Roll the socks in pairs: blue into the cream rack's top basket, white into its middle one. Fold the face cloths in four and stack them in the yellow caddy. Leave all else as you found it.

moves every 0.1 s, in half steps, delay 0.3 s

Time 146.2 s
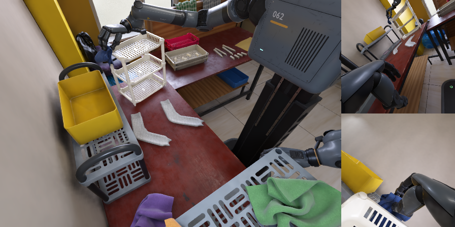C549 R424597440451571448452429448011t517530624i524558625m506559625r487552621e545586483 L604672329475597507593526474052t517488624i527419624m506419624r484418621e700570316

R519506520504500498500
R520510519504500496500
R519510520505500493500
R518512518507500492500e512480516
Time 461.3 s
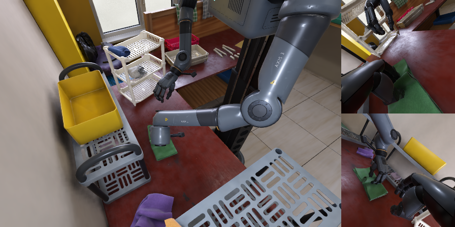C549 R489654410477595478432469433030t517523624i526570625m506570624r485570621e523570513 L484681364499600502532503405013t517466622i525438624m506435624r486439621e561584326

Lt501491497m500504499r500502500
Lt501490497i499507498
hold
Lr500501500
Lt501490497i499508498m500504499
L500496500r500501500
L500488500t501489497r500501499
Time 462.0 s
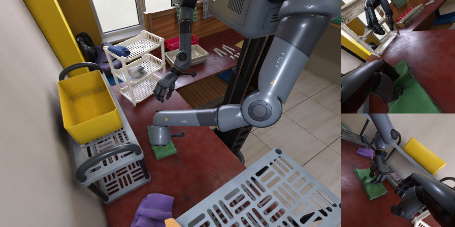C549 R489654410477595478432469433030t517523624i526570625m506570624r485570621e523570513 L484681364499600502532503405007t517462621i525439624m506438624r486441621e561584326

L500480500i499509498m500504499r500502499
L499470498i499509497m500505499
L500462500t501488496r500502500
L502460499i499510496m500505498
L500460500i499510497m500505498
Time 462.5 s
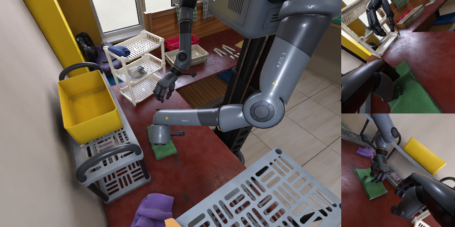C549 R489654410477595478432469433030t517523624i526570625m506570624r485570621e523570513 L484678364499600502532503405006t517462622i525439624m506439624r487443621e563583323

L497460499r500501500
L498462501
L500462500t502487495m500505498
L498460501500498500500r500501500
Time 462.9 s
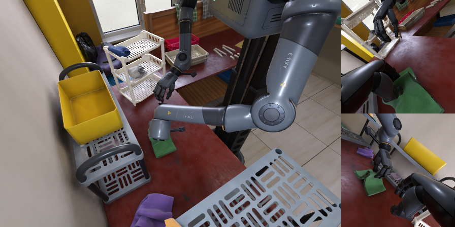C549 R489654410477595478432469433030t517523624i526570625m506570624r485570621e523570513 L484670364499600502532503405006t517462622i525440624m506440624r487444621e566581319

L497460499
L496462502
L496462500499498498500
L496460500
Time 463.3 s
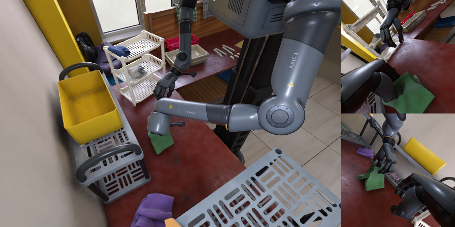C549 R489654410477595478432469433030t517523624i526570625m506570624r485570621e523570513 L484662364499600502533503406006t517462622i525440624m506440624r487445621e568580317

L496460502500498500500
L496466502500498500500
L498474501
L498482501
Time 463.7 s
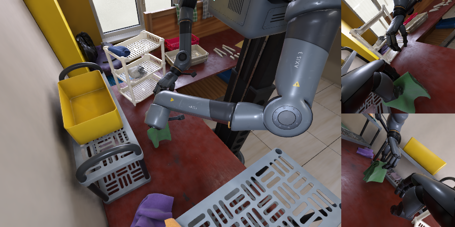C549 R489654410477595478432469433030t517523623i526570625m506570624r485570621e523570513 L483654364499600502534502406006t517462622i525440624m506440624r487445621e569578314

L498492501500498500500
hold
hold
hold
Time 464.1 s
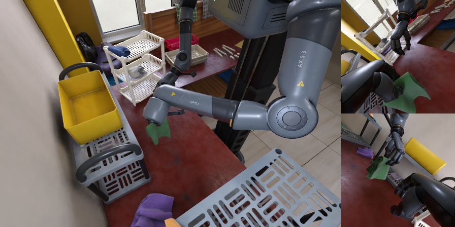C549 R489654410477595478432469433030t517523624i526570625m506570624r485570621e523570513 L483648365499600502535502406006t517462622i525440624m506440624r487445621e569577313

hold
hold
hold
hold
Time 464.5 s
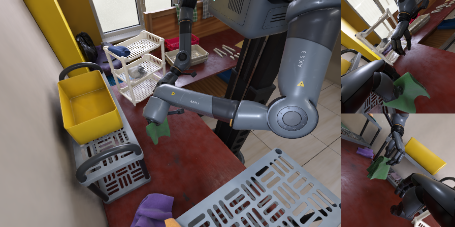C549 R489654410477595478432469433030t517523624i526570625m506570624r485570621e523570513 L482647365499600502536502407006t517462622i525440624m506440624r487445621e569577313

hold
hold
hold
hold
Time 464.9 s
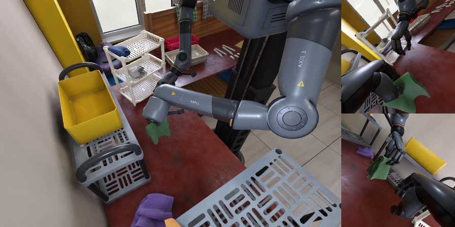C549 R489654410477595478432469433030t517523624i526570625m506570624r485570621e523570513 L482647365499600502536502407006t517462622i525440624m506440624r487445621e569577313

hold
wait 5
L500482500
L498464501497500499500
L496444502497498499500
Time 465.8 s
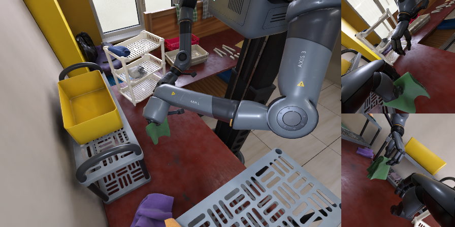C549 R489654410477595478432469433030t517523624i526570625m506570624r485570621e523570513 L482647365499600502536502407006t517462622i525440624m506440624r487445621e569577313

L495430503497498499500
L492424502497498499500
L491424500497498499500
L490424498496498497500
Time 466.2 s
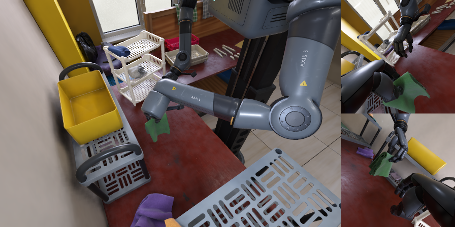C549 R489654410477595478432469433030t517523624i526570625m506570624r485570621e523570513 L482640365500600501536501407006t517462622i525440624m506440624r487445621e570576311

L487424497496496497500
L486424498496496497500
L486424498
L485424496496498497500t502486495m500505498
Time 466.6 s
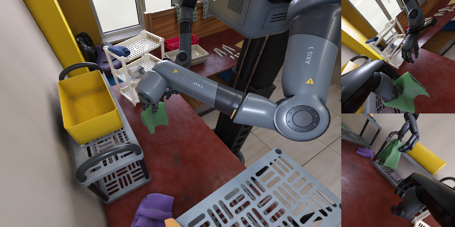C549 R489654410477595478432469433030t517523624i526570625m506570624r485570621e523570513 L480624365500600498538498407006t517462622i525440624m506440624r487445621e568572307

L484424495495498498500
L484426495496498500500
L482426491497498499500
L479426490496498497500
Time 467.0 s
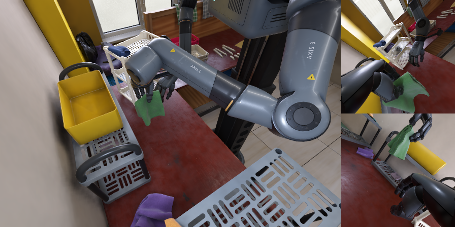C549 R489654410477595478432469433030t517523624i526570625m506570624r485570621e523570513 L477605364502600495540495409006t517462622i525440624m506440624r487445621e561566303

L479426488496496497500
L476428487496496500500
L473430486496498500500
L468432485495498498500
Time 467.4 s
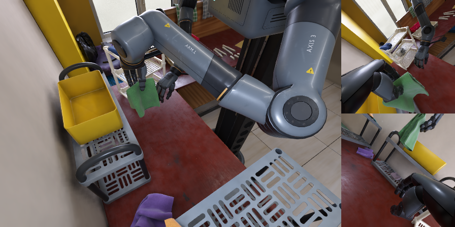C549 R489654410477595478432469433030t517523623i526570625m506570624r485570621e523570513 L473591362503600493541492409006t517462622i525440624m506440624r487445621e556562302

L461438484495498498500
L448456481493498499500i499510497m500505498
L438476477493496499500
L431490478493496499500
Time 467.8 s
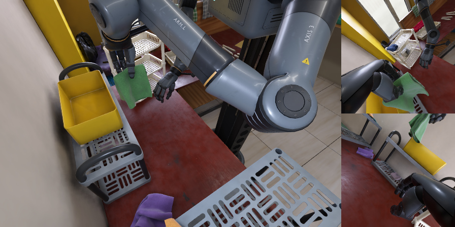C549 R489654410477595479432469433030t517523624i526570625m506570624r485570621e523570513 L467574359504599489543489411006t517463622i525440624m506440624r487445621e544554301

L427500478494498501500m500505498
L425504479494498501500r500501500
L426508481494498501500
L427510483
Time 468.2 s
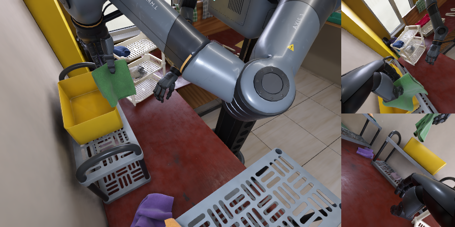C549 R489654410477595479432469433030t517523624i526570625m506570624r485570621e523570513 L455569354505599485545484412006t517463622i525441625m506440624r487445621e536549304

L431512483496500500500
L441510484
L457508490496500502500
L479504495
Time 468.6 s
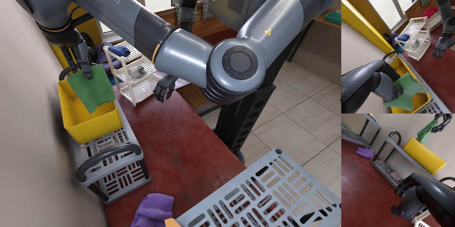C549 R489654410477595479432469433030t517523624i526570625m506570624r485570621e523570513 L439571350506598482546481413006t517463622i525441625m506440624r487446621e525544310

Lt502485495
L502500499
hold
Li499510496m500506498
